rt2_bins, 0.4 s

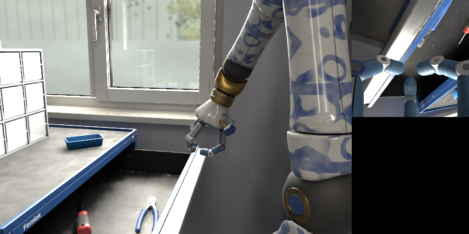R -11 -407 173, 28 -30 -91, 68 -60 41, 20, tips 0 -18 133, 15 9 132, -16 9 133. Camera 472 234 440, -53 -82 -21, -84 55 1

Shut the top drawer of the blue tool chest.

0 104 160 87 133 123 120 220 128 128 128 128 128 128 128 128 128
